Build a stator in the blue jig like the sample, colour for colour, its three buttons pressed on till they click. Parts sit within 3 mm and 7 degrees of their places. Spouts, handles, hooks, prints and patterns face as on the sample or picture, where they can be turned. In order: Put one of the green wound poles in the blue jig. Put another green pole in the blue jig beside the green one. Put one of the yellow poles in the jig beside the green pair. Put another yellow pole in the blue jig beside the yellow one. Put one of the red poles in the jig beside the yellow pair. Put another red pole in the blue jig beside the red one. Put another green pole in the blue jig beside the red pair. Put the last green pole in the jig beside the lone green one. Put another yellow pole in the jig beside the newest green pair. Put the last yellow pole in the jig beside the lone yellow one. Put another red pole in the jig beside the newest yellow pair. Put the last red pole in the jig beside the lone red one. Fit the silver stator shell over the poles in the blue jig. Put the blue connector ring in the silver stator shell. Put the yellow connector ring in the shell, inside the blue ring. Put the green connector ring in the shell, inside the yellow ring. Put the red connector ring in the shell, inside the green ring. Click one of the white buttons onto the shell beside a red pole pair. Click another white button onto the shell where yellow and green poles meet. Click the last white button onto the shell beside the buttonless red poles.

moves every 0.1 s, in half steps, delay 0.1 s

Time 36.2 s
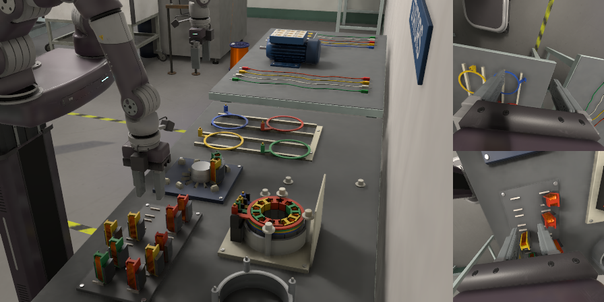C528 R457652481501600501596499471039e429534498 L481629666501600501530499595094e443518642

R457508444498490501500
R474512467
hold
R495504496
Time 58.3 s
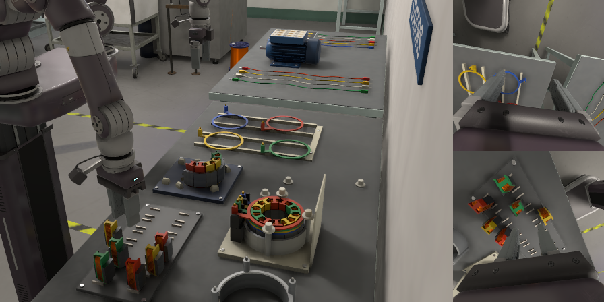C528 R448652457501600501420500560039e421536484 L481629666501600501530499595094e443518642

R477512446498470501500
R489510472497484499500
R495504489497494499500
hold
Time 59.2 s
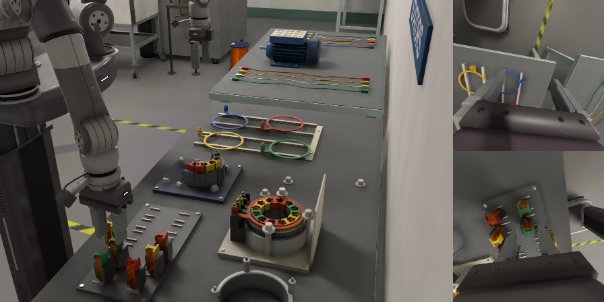C528 R444654447500600500409500543039e417540476 L481629666501600501530499595094e443518642

R501528502500488500500
R499524503500490500500
R498514501
hold
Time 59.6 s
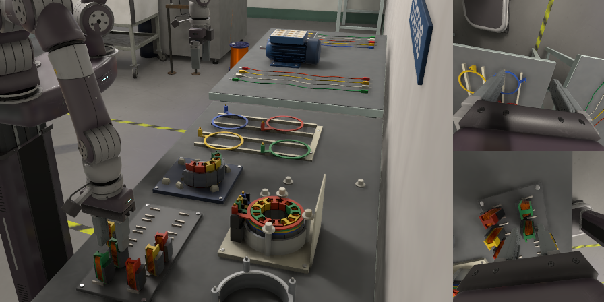C528 R444659447500600500407500535039e419544475 L481629666501600501530499595094e443518642

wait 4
R498498501
hold
hold
R498500501500498500475
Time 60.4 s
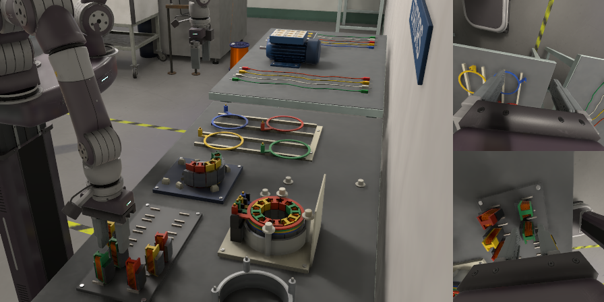C528 R444660447500600500406500535039e419544475 L481629666501600501530499595094e443518642

hold
hold
R498498501
R498488501
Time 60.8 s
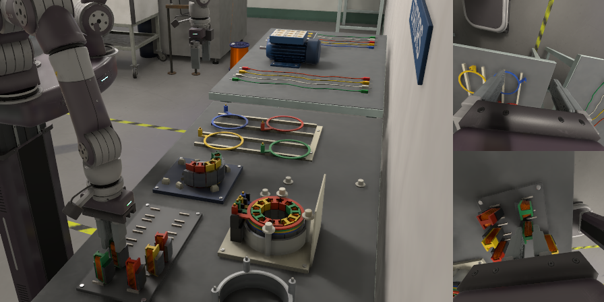C528 R444660447500600500406500534022e419544475 L481629666501600501530499595094e443518642

R498468501
R499436503499504498490
R502400511500510500500
R508398535500526500500
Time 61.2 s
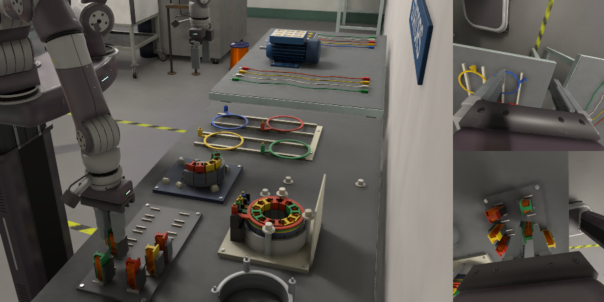C528 R444651448501600500407501536022e417539477 L481629666501600501530499595094e443518642

R519424566500548500500
R526458593501568502500
R533480603503576501500
R532492605502578499500
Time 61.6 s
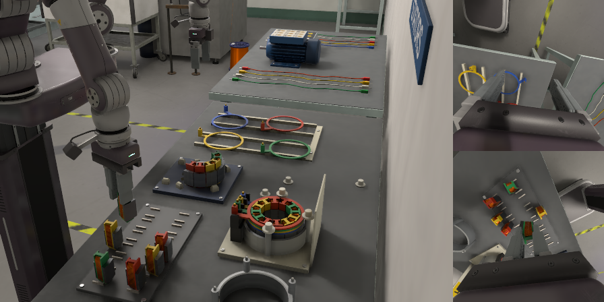C528 R449638462500600499426500568022e416527488 L481629666501600501530499595094e443518642

R532496605502580499500e527484554 Le499500498
R531496606502580499500
R531498606502580499500
R531498606502580499500
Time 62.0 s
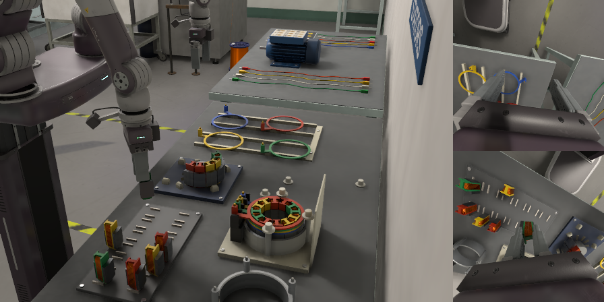C528 R456638484500600499474501597022e421523500 L481629666501600501530499595094e443518642

R532496605502578499500
R532496605502578499500
R532496605502580499500
R532496605502580499500
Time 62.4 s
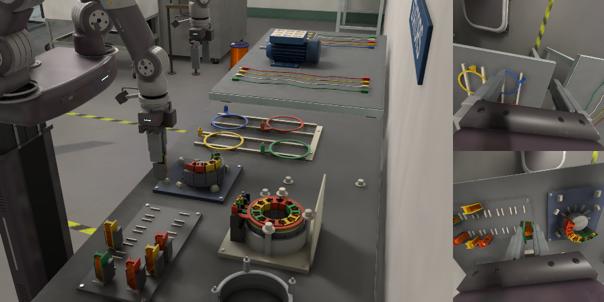C528 R463637506500600499530501595022e425523513 L481629666501600501530499595094e443518642

R531496606502580499500
R529498600502576499500
R528502591502570499500
R522506571502554499500
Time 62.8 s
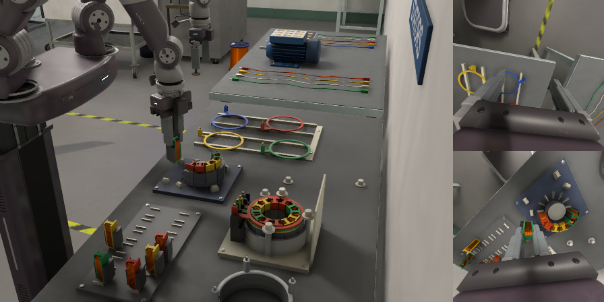C528 R470637527499600499576501565022e428524525 L481629666501600501530499595094e443518642

R513512546501534497500
R505512523501518497500
R500504507502508499500
hold
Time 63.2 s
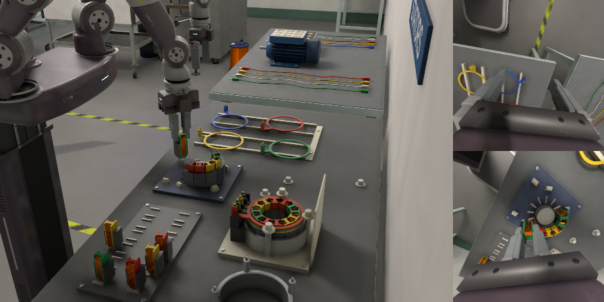C528 R473640536500600499588500547022e431527532 L481629666501600501530499595094e442518642

hold
hold
R500514500
R502532499
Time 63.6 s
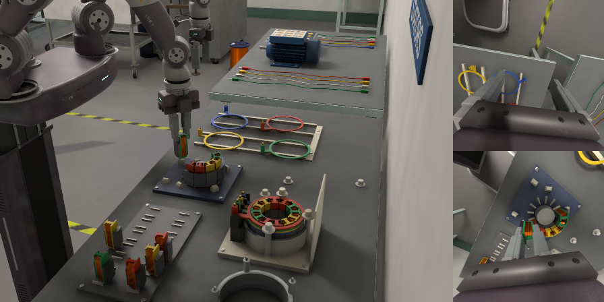C528 R473640536500600500589500546022e431527532 L481629666501600501530499595094e443518642

R504552500
R504560500
R504560500
R503550501
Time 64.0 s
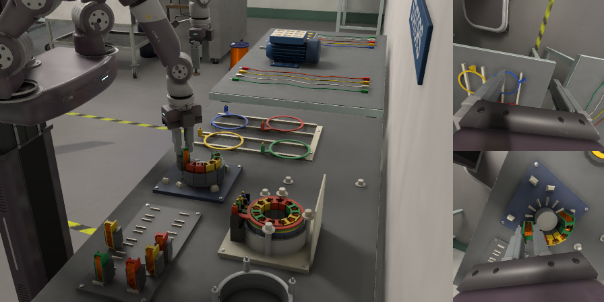C528 R474652536500600500589500546022e436535532 L481629666501600501530499595094e443518642

R501534502
R500520500
R499508498
hold
